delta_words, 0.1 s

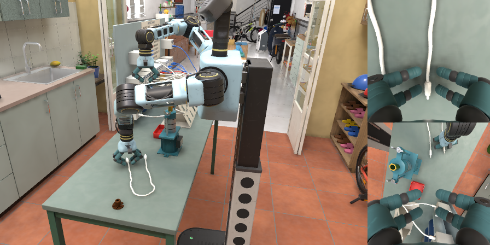R -174 371 1329, 1 100 -5, -99 0 -13, 21, tips 19 -19 109, 19 19 109, -19 19 109, -19 -19 109. L -245 719 1137, 0 100 -1, -94 0 -33, 22, tips 18 19 109, 19 -19 109, -19 -19 109, -19 20 109. Base. Camera 722, 1 40 92, 100 -3 0

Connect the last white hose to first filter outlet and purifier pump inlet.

R right 0t500500500i500500500m500501500r500500500 L down 17 tipaway 0 close 7t500495500i500505500m500505500r500495500
